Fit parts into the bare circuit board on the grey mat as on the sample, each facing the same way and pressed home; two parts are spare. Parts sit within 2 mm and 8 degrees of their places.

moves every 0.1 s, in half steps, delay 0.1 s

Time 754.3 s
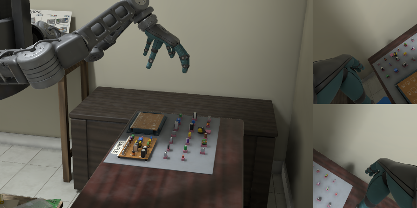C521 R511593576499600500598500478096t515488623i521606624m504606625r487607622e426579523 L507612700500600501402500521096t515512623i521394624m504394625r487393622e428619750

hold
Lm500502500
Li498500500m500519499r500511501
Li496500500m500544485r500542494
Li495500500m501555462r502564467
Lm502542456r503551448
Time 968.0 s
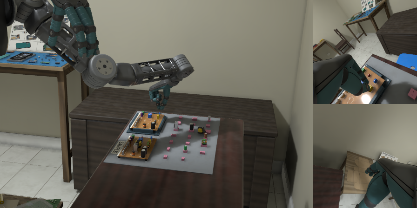C521 R460551452499600500578500437096t515488623i521606624m504606625r487607622e360537443 L510661668500600501578501437000t514463624i516444626m507456567r490458560e455605603

L541500468500570500500r500501505
L540502466500570500500i499497500r500501504
L540500466501570497500m499500502
L540500466501570497500
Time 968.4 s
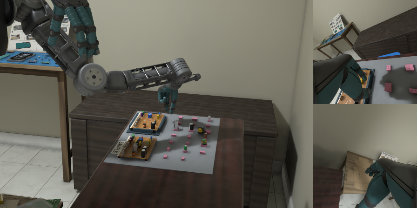C521 R460551452499600500578500437096t515488623i521606624m504606625r487607622e360537443 L519661661499600501536501407013t515473624i515434626m507456572r490460565e447611596

L540500466500570500500
L543500467500570500500m500501501
L543500467500570500500
L540500466500568500500
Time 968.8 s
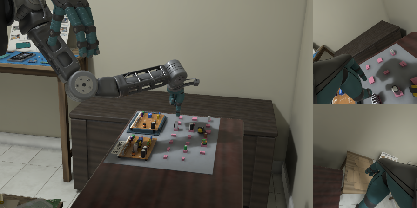C521 R460551452499600500578500437096t515488623i521606624m504606625r487607622e360537443 L529661653499600501483501401013t515473624i515434626m506456574r490460566e440616594

L539502468500568500500t500499500
L536504471499562498500
L527508480499546498500
L517510486500530500500
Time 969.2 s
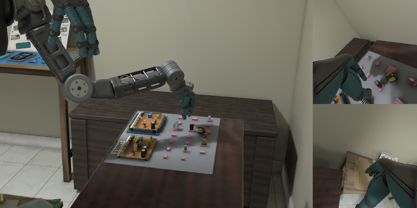C521 R460551452499600500578500437096t515488623i521606624m504606625r487607622e360537443 L537661647499600501440500420012t515472624i515434626m506457574r490460566e436619596

L507508493500516500500
hold
L500500500
hold
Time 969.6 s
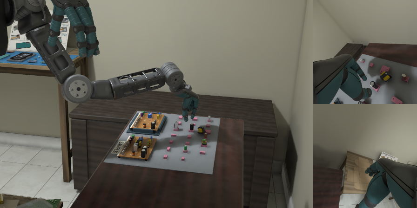C521 R460551452499600500578500437096t515488623i521606624m504606625r487607622e360537443 L538663645499600501432500426012t515472624i515434626m506457574r490460566e435620598

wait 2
L509512499
L518524498
L514526500
L504524499t500496500i501506500
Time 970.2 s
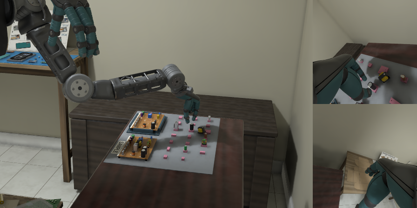C521 R460551452499600500578500437096t515488623i521606624m504606625r487607622e360537443 L541666645499600501432500426012t515472624i515434626m506457574r490460566e437619599

L500518500
L500510500t500496500i501507500
L500504500t500496500i500506500
Lt500501500
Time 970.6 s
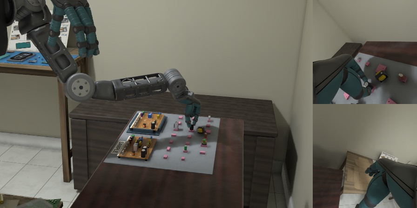C521 R460551452499600500578500437096t515488623i521606624m504606625r487607622e360537443 L541669645499600501432500426006t515469624i516439626m506457574r490460566e437619599

Lt500496499i500505498
Lt501492497i502509496m500500497r500500497
L500500500t501490497
L500488500t501490497i502509497m500500497r500500497
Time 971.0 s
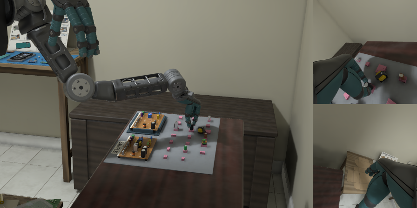C521 R460551452499600500578500437096t515488623i521606624m504606625r487607622e360537443 L541669645499600501432500426004t515469624i516442626m506457574r490460565e437619599

L500476500500502500500m500500497r500500497
L492464498500510500500m500500497
L478458500500522500500m500500497r500500497
L462464501500544500500
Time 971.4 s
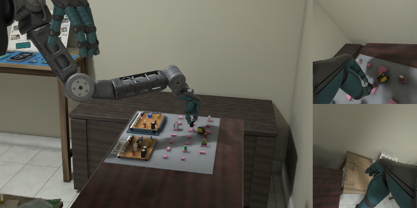C521 R460551452499600500578500437096t515488623i521606624m504606625r487607622e360537443 L540664645499600501430500429004t515468624i517442626m506456569r490460561e436619599

L449474502501562497500t501491498m500500497r500499497
L438484505501570497500
L436494504500574500500
L437498503500576500500m500500497r500499498
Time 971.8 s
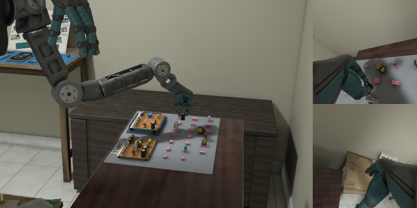C521 R460551452499600500578501437096t515488623i521606624m504606625r487607622e360537443 L530658645501600501407501462004t515468624i517442626m506456566r490459558e424626605

L438498505499576498500e447510568
L436502504497576499500e455504566
L437506503497576499500m500499499r500499499e461498569
L440518503499574498500e468494564
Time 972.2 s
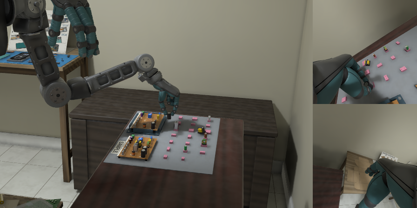C521 R460551452499600500578501437096t515488623i521606624m504606625r487607622e360537443 L516658646501600501402501518004t515468624i517441626m506456563r490458556e412628619

L444528506500568500500e476490554
L457528504498552501500
L475522502498532501500
L488514500498516501500
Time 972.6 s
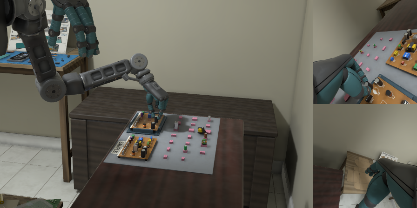C521 R460551452499600500578500437096t515488623i521606624m504606625r487607622e360537443 L505663646502600500421501562004t515468624i517441626m506455563r490457555e406627630

hold
hold
hold
hold
L502502499503498501500
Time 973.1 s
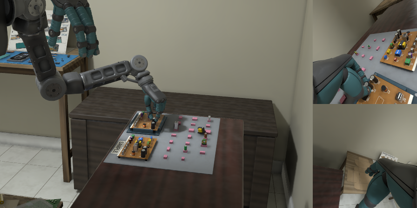C521 R460551452499600500578500437096t515488623i521606624m504606625r487607622e360537443 L503665646501600499426502567004t515468624i517441626m506455563r490457555e405626632

L501506497506498501500
L501506497506500501500
L500506500
L501504502
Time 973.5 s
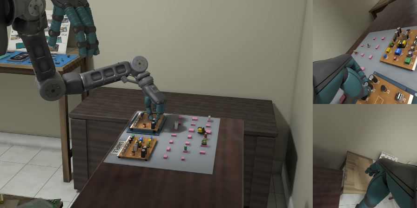C521 R460551452499600500578500437096t515488623i521606624m504606625r487607622e360537443 L503666646501600502426499567004t515468624i517441626m506455563r490457555e405626632

L500504500
hold
hold
L500502500
hold
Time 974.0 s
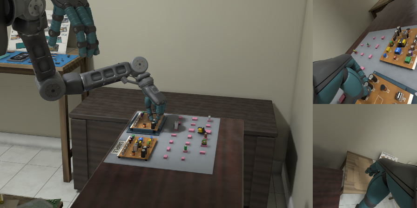C521 R460551452499600500578500437096t515488623i521606624m504606625r487607622e360537443 L503666646501600502426499567004t515468624i517441626m506455563r490457555e405626632

Lt502486496i501514495m500500501r500500501
Lt504472489i504527488m500500502r500501502
L500502500t507458477i509541475
L497508499t507455473i510544470m500500501
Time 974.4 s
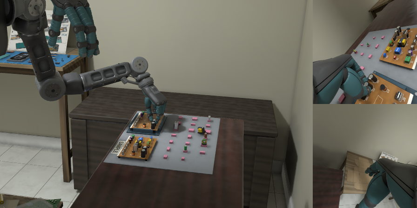C521 R460551452499600500578500437096t515488623i521606624m504606625r487607622e360537443 L503667646501600502426499567003t515467624i516442626m506455564r490457556e405626631

L494514499m500500499r500499499
L491520497i511545469
L488526493
L488528493t507458475m500500499
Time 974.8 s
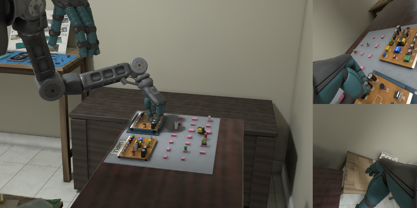C521 R460551452499600500578500437096t515488623i521606624m504606625r487607622e360537443 L503667647501600502426500567001t516464623i516441626m506455564r490457556e404627631

hold
hold
L494518494t503477490i505527488
L498512497t500499500i500501500
L501508497t500502500i500498500
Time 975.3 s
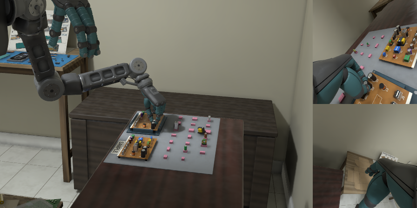C521 R460551452500600500578500437096t515488623i521606624m504606625r487607622e360537443 L503667647502600502426500567001t515464623i516440625m506455563r490457556e404627631

L499506498t500503500i499495500
Lt500505500i499494500m500500502r500501502
L502500499t500505501m500503504r500501505
Li500498500m500501507r500501505
